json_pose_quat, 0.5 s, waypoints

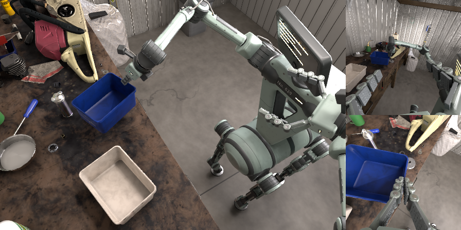R 647 -346 178, 27 -50 -82, -92 -38 -6, 2. L 395 78 402, 25 -95 -18, -87 -31 39, 116. Camera 825 297 880, -29 -49 -82, -86 51 1
{"right": {"position": [0.647, -0.346, 0.178], "rotation": [0.139, 0.788, -0.538, 0.264], "gripper": 0.002}, "left": {"position": [0.395, 0.078, 0.402], "rotation": [0.485, 0.693, -0.333, 0.417], "gripper": 0.116}}

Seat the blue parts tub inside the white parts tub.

{"right": {"position": [0.681, -0.311, 0.228], "rotation": [0.091, 0.869, -0.391, 0.288], "gripper": 0.000}}
